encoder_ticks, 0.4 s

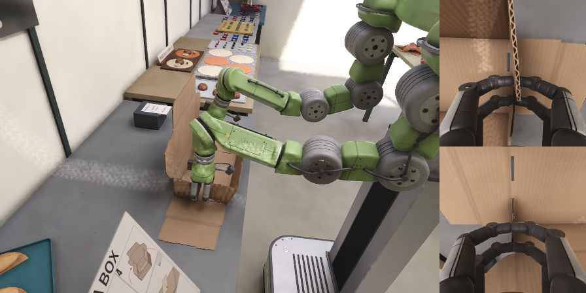R joints -4 -15 69 57 35 -114 -45, 570 -175 76, 31 -2 -95, 7 100 0, 0, tips 19 -6 129, 18 3 129, -18 5 130, -18 -5 130. L joints -10 -1 67 35 44 -124 -41, 544 112 31, 1 0 -100, 8 100 0, 0, tips 18 10 130, 18 -5 129, -18 -6 130, -18 9 130. Torso joints 663. Base. Camera 471 764 697, 4 -81 -58, -99 -9 7
2003,1881,2836,2691,2448,751,1535,0,19,-6,129,18,3,129,-18,5,130,-18,-5,130,1930,2033,2805,2447,2543,634,1586,0,18,10,130,18,-5,129,-18,-6,130,-18,9,130,663,0,0,2048

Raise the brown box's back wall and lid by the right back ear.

2003,1887,2829,2687,2445,757,1533,0,19,10,118,18,-20,110,-18,-20,110,-18,20,110,1929,2055,2745,2443,2510,693,1553,0,18,2,126,18,7,122,-18,9,120,-18,-5,121,663,0,0,2048
